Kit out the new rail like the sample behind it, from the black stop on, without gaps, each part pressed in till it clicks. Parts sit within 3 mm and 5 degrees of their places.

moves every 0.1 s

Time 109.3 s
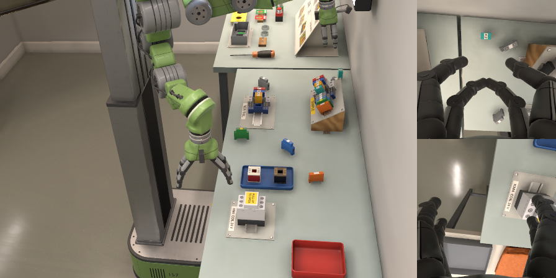C538 R481752526500600500600500504126t518426647i518574647m482574647r482426647e455711595 L604745710514599499491500400053t518534646i518465646m482496646r482505646e518691705

hold
hold
hold
hold
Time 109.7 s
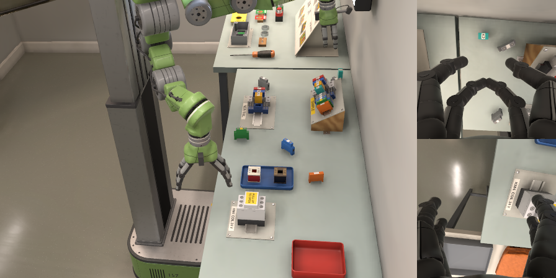C538 R481753525500600501600500504126t518426647i518574647m482574647r482426647e455711595 L604744708514599499491501400053t518534646i518465646m482496646r482505646e519691705

L501504503
L502509501
L505518501
L508527501
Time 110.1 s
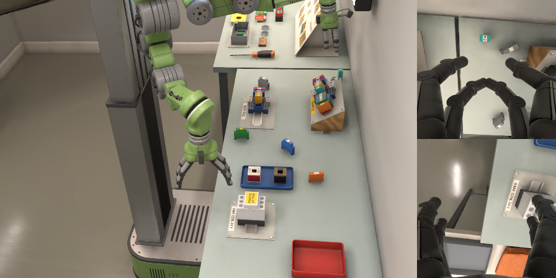C538 R481753526500600500600500504126t518426647i518574647m482574647r482426647e455711595 L606750710513599499491500400053t518534646i518465646m482496646r482505646e520692705

L512537502
L514543504
L513540504499501499500
L511532504
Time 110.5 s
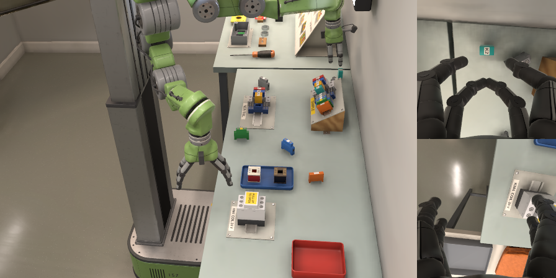C538 R481753525500600500600500504126t518426647i518574647m482574647r482426647e455711595 L612767711513599498490499400053t518534646i518465646m482496646r482505646e526696706

L507522502
L503513501
L501506500
hold
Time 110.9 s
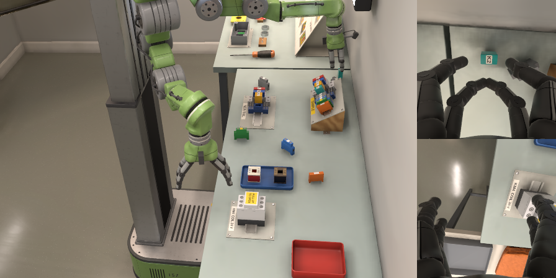C538 R481753525500600500600500504126t518426647i518574647m482574647r482426647e455711595 L613772711514599498490500400053t518534646i518465646m482496646r482505646e529698707

hold
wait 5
L499499499
hold
L499499500
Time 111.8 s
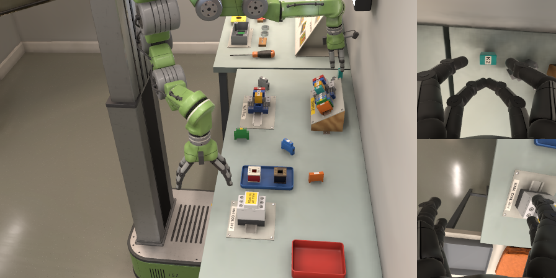C538 R481753525500600500600500504126t518426647i518574647m482574647r482426647e455711595 L614772711514599498490500400053t518534646i518465646m482496646r482505646e529698706

hold
L499501500t500496500i500505500m500500501r500500501
L498505499m500499500r500501500
L497509499t500496500m500499500r500501500
L498514500t500496500i500505500
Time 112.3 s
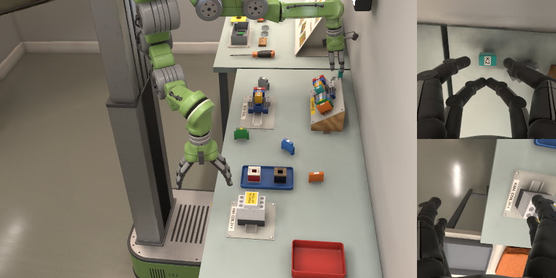C538 R481753525500600500600500504126t518426647i518574647m482574647r482426647e455711595 L613774710514599498490499400045t518531646i518469646m482493647r482507647e528698706

L498514501t500496500i500505500
L499511501t500496500
L499506500t500496500i500504500
L499502500t500496500i500504500
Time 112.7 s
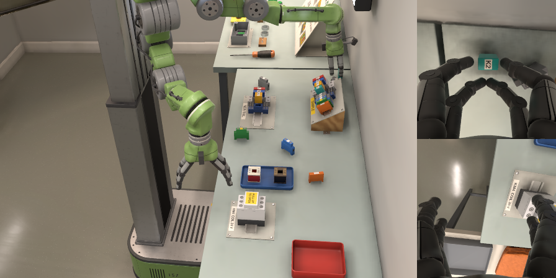C538 R481753525500600500600500504126t518426647i518574647m482574647r482426647e455711595 L613779710514599498490499400036t518526646i518474646m482493647r482507647e529700706

Lt500496500i500504500m500502499r500498499
Lt500496500i500504500
Lt500496500i500504500
Lt500496500i500504500
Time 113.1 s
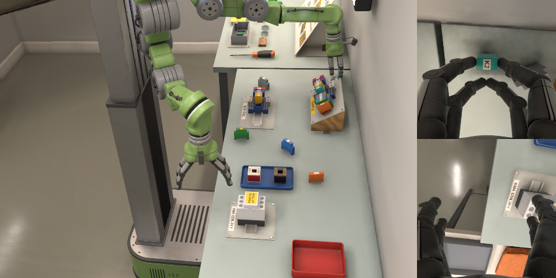C538 R481753525500600500600500504126t518426647i518574647m482574647r482426647e455711595 L613779710514599498490500400026t518521646i518479646m482493647r482507647e529700706

Lt500496500i500504500m500503499r500497499
Lt500495498i500509497m500510495r500490495
Lt500483493i500525489m500526485r500474485
Lt500473486i500539478m500538473r500462473
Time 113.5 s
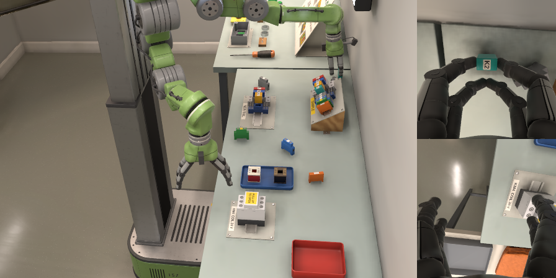C538 R481753525500600500600500504126t518426647i518574647m482574647r482426647e455711595 L613779710514599498490500400022t518519646i518481646m482495646r482505646e529700706

Lt500471484i500541475m500540469r500460469
L497496499501502500500t501471485
L495491499501506500500i500540476r500461470
L491481497500513500500
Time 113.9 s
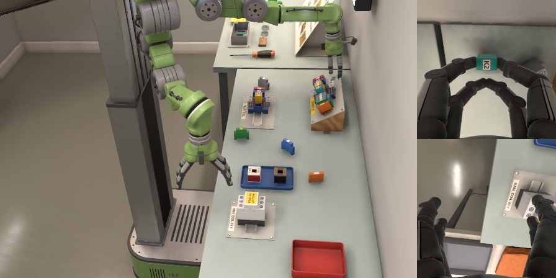C538 R481753525500600500600500504126t518426647i518574647m482574647r482426647e455711595 L612777710514599498484500401021t519518645i518481646m482495646r482505646e528700706

L487469495499520500500
L481462493500529500500
L477460491500537500500e483498499
L476465489500541501500e485500499
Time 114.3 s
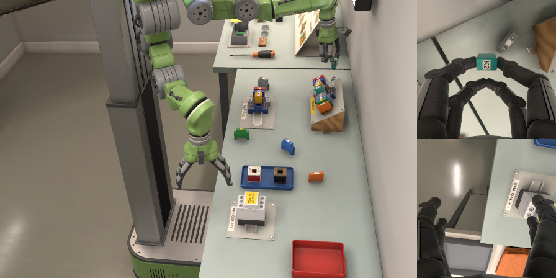C538 R481753525500600500600500504126t518426647i518574647m482574647r482426647e455711595 L604762707512599492443501418021t519518645i518481646m482495646r482505646e520700706

L476476489500543501500e489501499
L477487488500544501500e491502498
L478495487500544501500e492503497
L478499485500543501500
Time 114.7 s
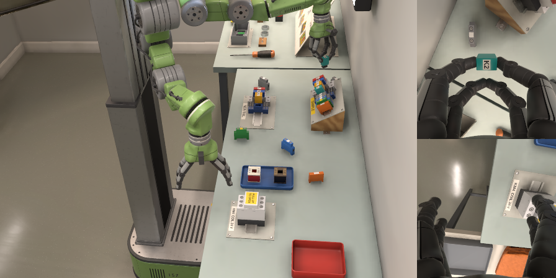C538 R481753525500600500600500504126t518426647i518574647m482574647r482426647e455711595 L595757701506599488406501467021t519518645i518481646m482495646r482505646e515701705

L478500484500543501500
L478500483500543501500
L479500482499543501500
L479500481499543501500
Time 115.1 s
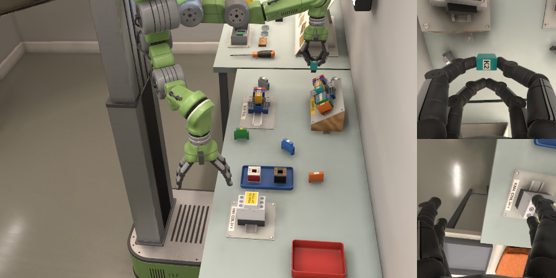C538 R481753525500600500600500504126t518426647i518574647m482574647r482426647e455711595 L586757694497599487404501528021t519518645i518481646m482495646r482505646e512703703

L478500480500543501500
L478499480500543501500
L477500478500543501500t499472486i501541476
L476499477500542500500i501541476
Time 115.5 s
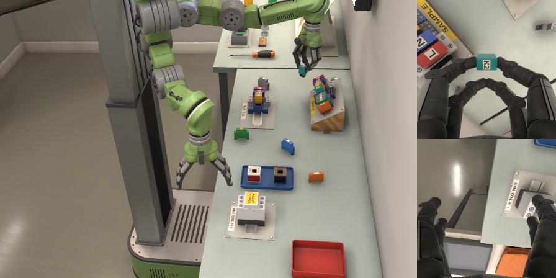C538 R481753525500600500600500504126t518426647i518574647m482574647r482426647e455711595 L577757685489599492439500579021t519518645i518481646m482495646r482505646e508704699

L475500477500542500500i501541476e488508489
L474500477500542501500i501541476e488506489
Re500501500 L474500476500543501500i501541476e486499490
L473499475499543501500i501541476
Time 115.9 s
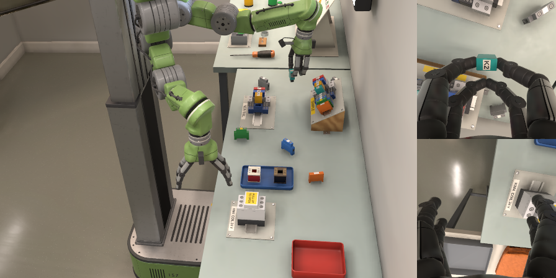C538 R481753525500600500600500504126t518426647i518574647m482574647r482426647e455711595 L566757675486599500496500600021t518518645i518481646m482495646r482505646e501706694

L471500476499543501500i501541476
L470500477500542501500i501541476
L468500476500542501500i501541476
L468499477500542501500i501541476
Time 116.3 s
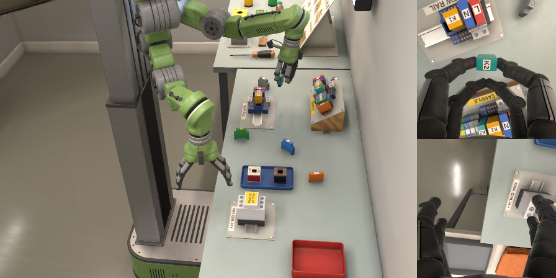C538 R481753525500600500600500504126t518426647i518574647m482574647r482426647e455711595 L553757665488599508555500584021t518518645i518481646m482495646r482505646e493709691

L467500478500543501500i501541476
L466500479500543501500i501541476
L465500479500543501500i501541476
L466500481499541501500i501541476
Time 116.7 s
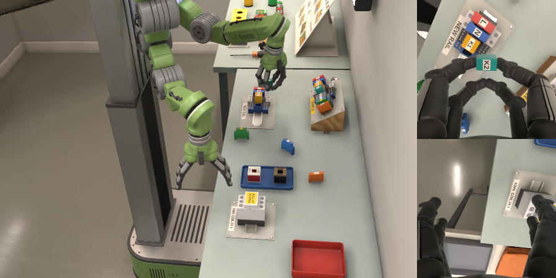C538 R481753525500600500600500504126t518426647i518574647m482574647r482426647e455711595 L540757656495599514594500535021t518518645i518481646m482495646r482505646e483712691

L467501483500539501500i501541476
L471503487500533501500i501541476
L477507491500526501500i501541476
L486513495500517501500i501541476
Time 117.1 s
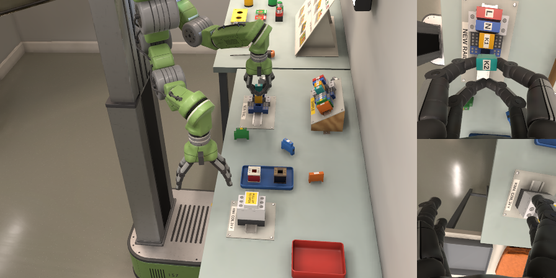C538 R481753525500600500600500504126t518426647i518574647m482574647r482426647e455711595 L529759651501599515600500491021t518518645i518481646m482495646r482505646e476717693

L493518497500509501500i501541476
L497518499i501541476
L499513501499500500500i501541476
L500507501i501541476
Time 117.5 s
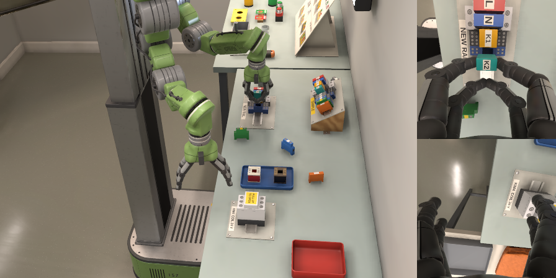C538 R481753525500600500600500504126t518426647i518574647m482574647r482426647e455711595 L528766650501599515599501486021t518518645i518481646m482495646r482505646e474722694

L499503501i501541476
L499501501i501541476
Li501541476
Li501541476
Li501541476
Li501541476
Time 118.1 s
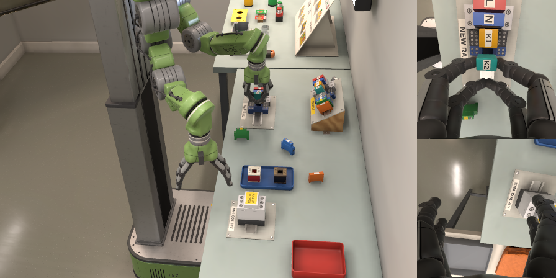C538 R481753525500600500600500504126t518426647i518574647m482574647r482426647e455711595 L528766650501599515599501487021t518518645i518481646m482495646r482505646e474723694

Li501541476
Li501541476
L499500502i501541476
Li501541476
Li501541476
Li501541476
Li501541476
Li501541476
L501501503i501541476
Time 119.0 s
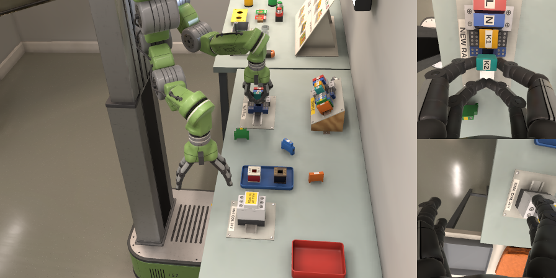C538 R481753525500600500600500504126t518426647i518574647m482574647r482426647e455711595 L528767650501599515599501487021t518518645i518481646m482495646r482505646e474723694

L502503505i501541476
L501504505i501541476
L500505504i501541476e497501503
L499506503i501541476e497499503
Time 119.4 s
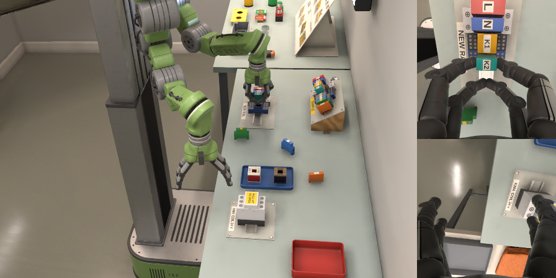C538 R481753525500600501600500504126t518426647i518574647m482574647r482426647e455711595 L529769652501599515599501487021t518518645i518481646m482495646r482505646e474724695

L499506502i501541476e498499502
L499506501i501541476e498501502
L499507501i501541476e498501502
L499507501i501541476e498502502
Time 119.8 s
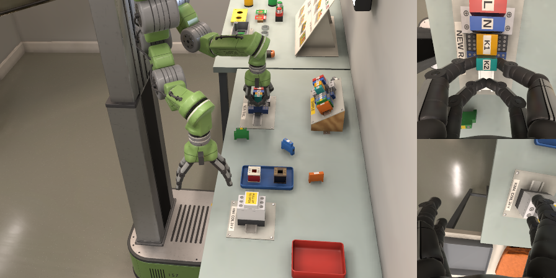C538 R481753525500600501600500504126t518426647i518574647m482574647r482426647e455711595 L529771652501599515599501487021t518518645i518481646m482495646r482505646e473724695

L498507501499500500500i501541476e498503502
L498506501i501541476e498503502
Li501541476e498502502
L499502502i501541476
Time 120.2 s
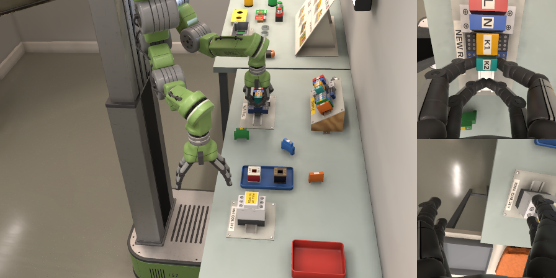C538 R480753525500600500600500504126t518426647i518574647m482574647r482426647e455711595 L529772652502599514599500487021t518518645i518481645m482495646r482505646e473724696

L499499502i501541476
Li501541476
Li501541476
Li501541476
Li501541476
Lt500491496i501522490
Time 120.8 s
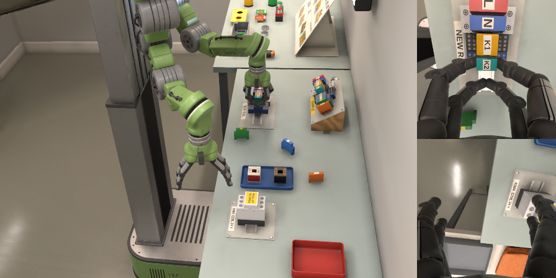C538 R481753525500600500600500504126t518426647i518574647m482574647r482426647e455711595 L529772652501599514599500487021t518518645i518481646m482495646r482505646e473724696

Lt500520501i500489501
Lt500520500i500489500
Lt500521500
Lt500514499i500487501
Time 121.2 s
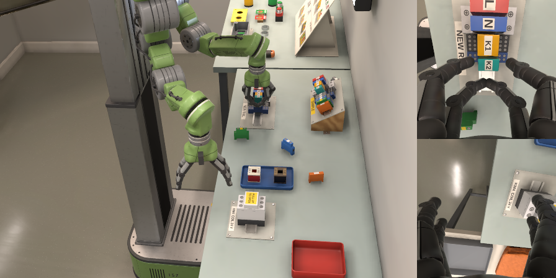C538 R481753525500600500600500504126t518426647i518574647m482574647r482426647e455711595 L528772652501599514599501487048t518537646i518473646m482495646r482505646e473724696

Lt500504500i500486500
Lt500498501i500490501
hold
hold
